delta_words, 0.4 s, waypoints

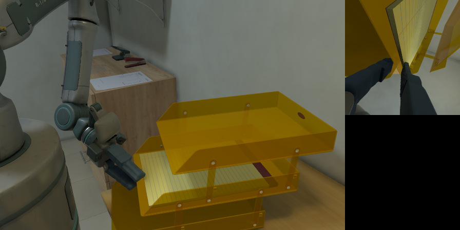R -105 435 594, 72 40 -57, 32 -92 -24, 24. Camera 546, -2 42 91, 100 4 0

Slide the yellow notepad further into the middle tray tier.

R right 5 down 1 away 2 ccw 1
